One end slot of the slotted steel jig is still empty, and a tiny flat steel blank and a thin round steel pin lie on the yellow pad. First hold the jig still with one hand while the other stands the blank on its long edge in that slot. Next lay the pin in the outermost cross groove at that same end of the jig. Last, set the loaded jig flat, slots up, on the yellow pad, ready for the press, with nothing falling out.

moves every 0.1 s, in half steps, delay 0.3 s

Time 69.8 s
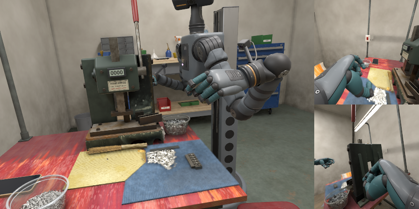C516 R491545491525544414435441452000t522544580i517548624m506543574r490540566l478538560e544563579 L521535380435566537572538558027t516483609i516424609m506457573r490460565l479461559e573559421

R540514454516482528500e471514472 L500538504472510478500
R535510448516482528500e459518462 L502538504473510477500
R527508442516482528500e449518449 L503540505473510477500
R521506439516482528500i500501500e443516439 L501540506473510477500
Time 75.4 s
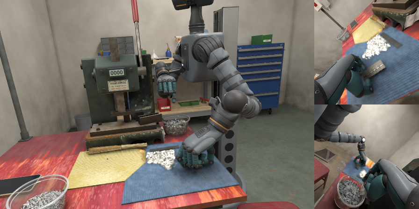C516 R512554448506588453512453413000t522544580i518548624m506543574r490540566l478538560e507563543 L521586375500600501599500513015t517474607i517431607m506457575r490460566l479461560e581558425

Lt500494498i501507497m500500497r500500497l501499497
Lm500500497r500500497
Lm500500497l500500498
Lm500500497r500500497l500500498
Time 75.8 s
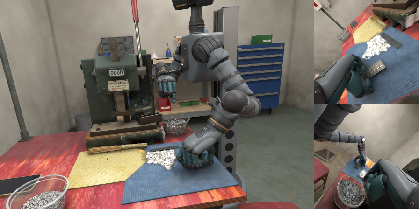C516 R512554448506588454512453413000t522544580i518548624m506543574r490540566l478538560e507563543 L521586375500600501599500514014t517474606i517434608m506457571r490460563l479461557e581558425

hold
Lm500500497r500499497l500499498
hold
L503500510
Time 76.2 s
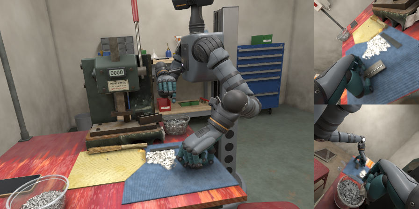C516 R512554448506588453512453413000t522544580i518548624m506543574r490540566l478538560e507563543 L521586375500600501599500513014t517474606i517433608m506456567r491460560l479460554e581558425

L502500519t501495498m500499498r499499499l500499498
L504500531
L502500541
L504500554r500499499
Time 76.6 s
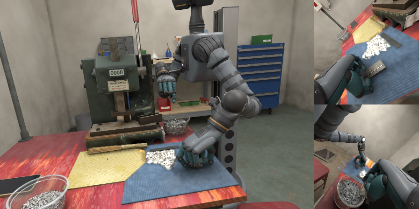C516 R512554448506588454512453413000t522544580i518548624m506543574r490540566l478538560e507563543 L521586375500600500599500513014t517474606i517433608m506456565r491459557l479459552e582558426

L504500563
L506500566
L506500564
L504500554
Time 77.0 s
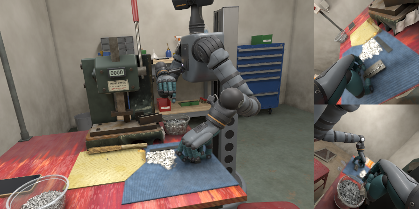C516 R512554448506588454512453413000t522544580i518548624m506543574r490540566l478538560e507563543 L522586384500600500599500514014t517474606i517433608m506455563r490458557l478458551e584560432

L502500541
L502500528
L502500519
hold
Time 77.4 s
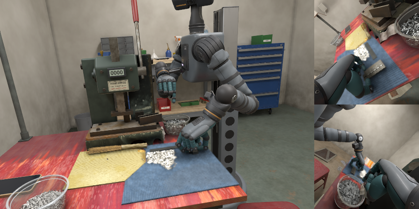C516 R512554448506588454512453413000t522544580i518548624m506543574r490540566l478538560e507563543 L523586397500600500599500514014t517474606i517433608m506455563r490458556l478458551e588561443

hold
L502500504
hold
Lt500496499i501506498
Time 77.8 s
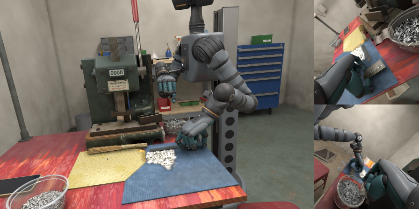C516 R512554448506588454512453413000t522544580i518548624m506543574r490540566l478538560e507563543 L523586401500600500599500514014t517474606i517433608m506455563r490458556l478458551e589561446

Lt500499499i500502499
Lt500501500i500499500
Lt500502500
Lt500503500i500498500
L500498500t500503500i500497500
Lt499505500i499493500m500500502r500501501l500501501
Lt498507501i499491500m500501506r500503503
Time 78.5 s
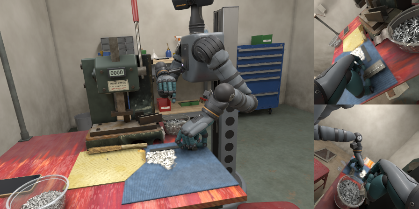C516 R512554448506588453512453413000t522544580i518548624m506543574r490540566l478538560e507563543 L523586401500600501599500513017t517475606i517432608m506455563r490458556l478458551e589561446

Lm500500506r500502506l500501504
Lm500500506l500501504
Lt500501500m500500505l501501506
Lm500501504r500500502
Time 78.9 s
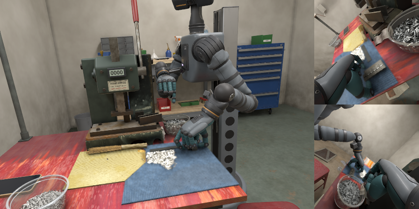C516 R512554448506588454512453413000t522544580i518548624m506543574r490540566l478538560e507563543 L523586401500600501599500514027t516482607i516424608m506456567r490460558l478459552e589561446

Lm500500503r500500502l501501504
Lr500500502l500500502
Lm500500501r500500502
Lr500500502
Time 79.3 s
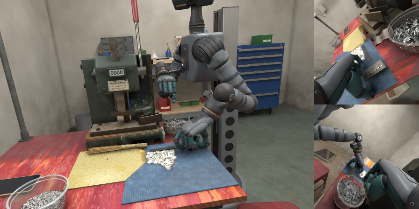C516 R512554448506588453512453413000t522544580i518548624m506543574r490540566l478538560e507563543 L523586401500600501599500513030t516484607i516422608m506457573r490460563l479461558e589561446

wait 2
L501492502
L501482502
L503470501e496500487
L504466503
L501478502
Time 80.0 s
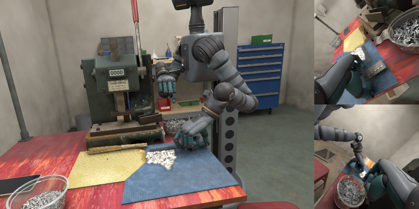C516 R512554448506588453512453413000t522544580i518548624m506543574r490540566l478538560e507563543 L523585401500600501599500514030t516484607i516422608m506456574r490460566l478461560e589561446

L501492502
hold
hold
L480492496t501496499i501505499
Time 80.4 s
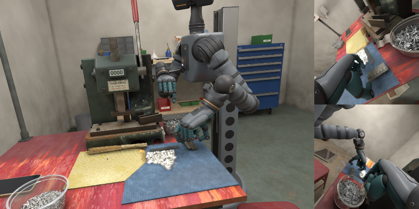C516 R512554448506588453512453413000t522544580i518548624m506543574r490540566l478538560e507563543 L523580401500600500599500514030t516484607i516422608m506456574r490460566l478461560e588560443

L456484488t501490499i501511500
L428478480501500502500t501487499i501512500
L409474478503500501500i501511500
L402476477503500501500t501495500i501505500
L399482476t501498500i501504500
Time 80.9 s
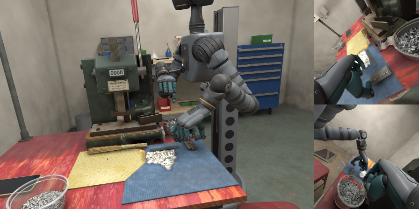C516 R512554448506588453512453413000t522544580i518548624m506543574r490540566l478538560e507563543 L518578400500600501599500513023t516480606i517427608m506456574r490460566l478461560e585561438

L397490477502500504500t500501501i500501500e418492446
L396496479t499503499i500505498m500500499r500500499l500500499e416490456
L397502481502500504500t500501500i500501500m500499500r500500501l501500500e419486466
L396506484502500504500m500499500r500500501e419484475
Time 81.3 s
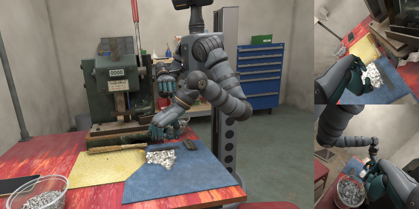C516 R512554448506588453512453413000t522544580i518548624m506543574r490540566l478538560e507563543 L497574394500600503599500513008t518470606i518437608m506457574r490460566l478461560e570560420

L395512491502500504500t500496499i500501499m500500499r500500499l500500499e417486485
L399518498502500504500t500496500i500499500m500501500r500499500l500501500
L419516502t500498499i500502499r500500499l500501500
L441512507501500502500t500499501i500499501m500500501r500500501l500500501
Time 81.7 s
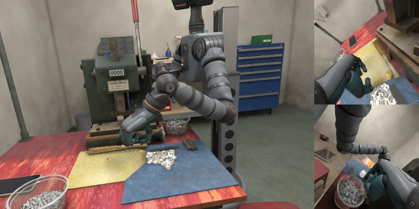C516 R512554448506588453512453413000t522544580i518548624m506543574r490540566l478538560e507563543 L474574390499600505599501513009t517471606i518439608m506456574r490460566l479461559e551557412

L459510507t500499500i500501500r499500500
L471508505t500500501i500499501r500500501
L487504504
hold
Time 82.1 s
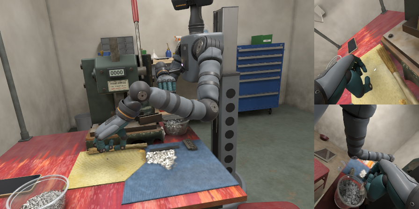C516 R512554448506588454512453413000t522544580i518548624m506543574r490540566l478538560e507563543 L456577389499600506599501513005t517468606i518439607m506457574r490460566l479461559e537554411

hold
L501498502
Lt500501500i499499500
L499504507501498502500
L500512513501496502500i500499500
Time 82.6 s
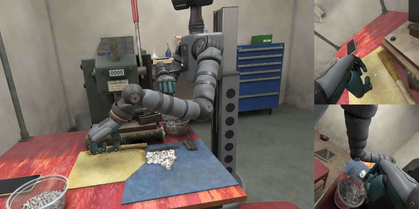C516 R512554448506588453512453413000t522544580i518548624m506543574r490540566l478538560e507563543 L452579390498600506599501513005t517468607i518439608m506457574r490460567l479461560e534553412

L497520517
L496526520500496500500
L498524514
L500518509
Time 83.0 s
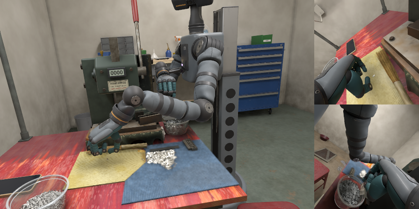C516 R512554448506588453512453413000t522544580i518548624m506543574r490540566l478538560e507563543 L451581391497600507599502515006t517469607i518438608m506457574r490460567l479461560e534554413

L500512504
L501510502
L503506501
hold
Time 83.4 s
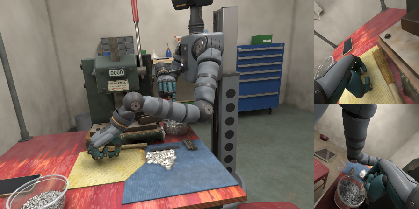C516 R512554448506588454512453413000t522544580i518548624m506543574r490540566l478538560e507563543 L450586394497600507599502516006t517469607i518437608m506457574r490460567l479461560e535556415

L501500502
hold
hold
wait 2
L503502501
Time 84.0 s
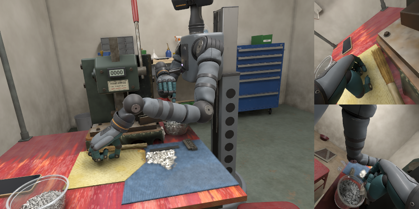C516 R512554448506588453512453413000t522544580i518548624m506543574r490540566l478538560e507563543 L450587394497600507599502516006t517468606i518437608m506457574r490460567l479461560e535557416

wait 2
Lt500495500i500505500
hold
Li500505500
Li501505500
Li501505500
Lt500499500i501505500
Lt500498500i500504500
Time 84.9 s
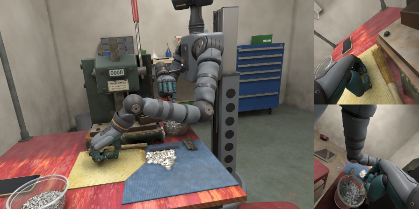C516 R512554448506588454512453413000t522544580i518548624m506543574r490540566l478538560e507563543 L450587393497600507599502516000t517464606i518442608m506457574r490460567l479461560e535557416

L502502504t500497500
Lt500496500
Lt500500499i500501499r500500499
L501502502500500500500t501499498i501503498m500500497r500500497l500500498
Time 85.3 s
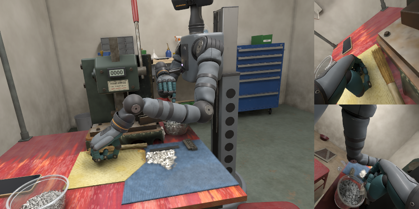C516 R512554448506588453512453413000t522544580i518548624m506543574r490540566l478538560e507563543 L450587393497600507599502516000t517463606i519447608m506457574r490460567l479461560e535557416

Ll501500497
Lt500497499m500500497r500500497
L504500503m500500497r500500497l501500497
hold
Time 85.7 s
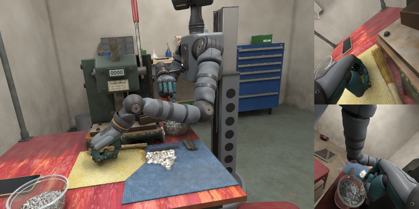C516 R512554448506588453512453413000t522544580i518548624m506543574r490540566l478538560e507563543 L450587394497600507599502517000t517463606i519448607m506457573r490460565l478461559e535557416

L502502504m500500497r500499498l500499498
hold
hold
L501498502
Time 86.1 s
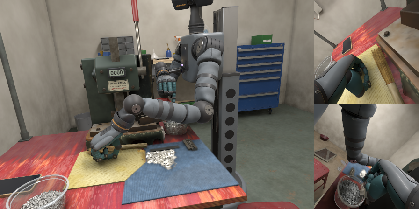C516 R512554448506588453512453413000t522544580i518548624m506543574r490540566l478538560e507563543 L450587394497600507599502517000t517462606i520448607m506456569r490460561l479461555e535557416

L503492501
L507478496
L515466490
L537462489500498500500
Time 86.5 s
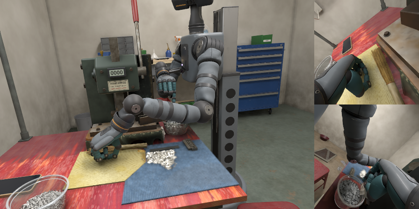C516 R512554448506588453512453413000t522544580i518548624m506543574r490540566l478538560e507563543 L450587394497600507599502517000t517462606i520448607m506456568r490459561l479460555e535557416

L557460490
L575466495500498500500
L589478499500496500500
L594486505500496500500
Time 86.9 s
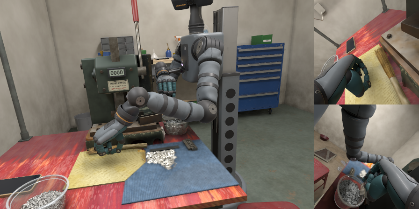C516 R512554448506588454512453413000t522544580i518548624m506543574r490540566l478538560e507563543 L456580391497600507598502517000t517462606i520448607m506456567r490459561l479460555e538556414

R502500499 L596490511500496500500
R505506482 L596494515e572514529
R509514460 L595496516502496499500e567514536
R513522436e499494456 L595498516
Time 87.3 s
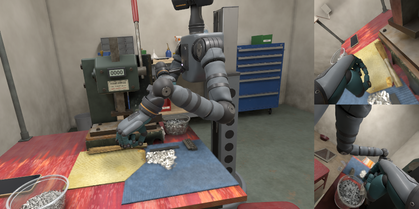C516 R512554448506588453512453413000t522544580i518548624m506543574r490540566l478538560e507563543 L475576391496600506598503520000t517462606i520448607m506456567r490459561l479460555e553558413

R518528418e479480452 L596498518501496497500
R520532413e467468450 L596500518
R518538413e467464447 L594502519500498500500
R517544416e474462446 L595504521500496500500
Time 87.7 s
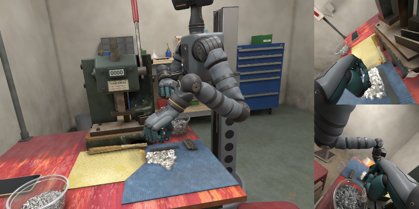C516 R514557437507588454512453412000t522544580i518548624m506543574r490540566l478538560e507563537 L496575394496600506597503523000t517462606i520448607m506456567r490459561l479460555e569561421

R516550423e479462448 L590510521
R510550453e486474467 L567520514502498499500
R504546480e492486488 L540526509502498499500
R500536496e496494500 L518526505
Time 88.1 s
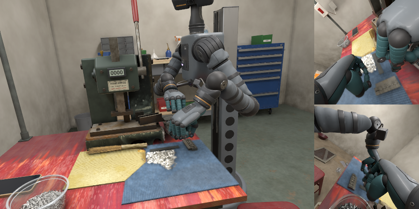C516 R518567418506589454512454412000t522544580i518548624m506543574r490540566l478538560e500555525 L517575398496600506597503526000t517462606i520448607m506456567r490459561l479460555e584560434

R501526502e496498502 L506524504
R502514504 L501514502
hold
R499504503t499500500 L501500502
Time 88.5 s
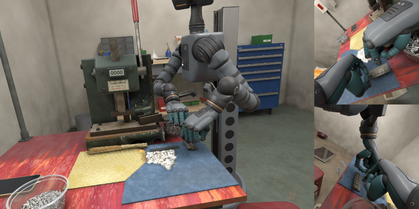C516 R519576413506588453512453413000t522544580i518548624m506543574r490540566l478538560e498551521 L524581400496600506596502526000t517462606i520448607m506456567r490459561l479460555e590559444

hold
hold
hold
Re493492499
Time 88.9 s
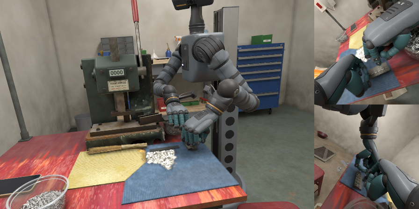C516 R519577413506589454512454412000t521544580i518548624m506543574r490540566l478538560e498551521 L524582400496600507596502526000t517462606i520448607m506456567r490459561l479460555e590560445

Re483484497
Re480480496
R500500496502500499500
R497502486509500500500
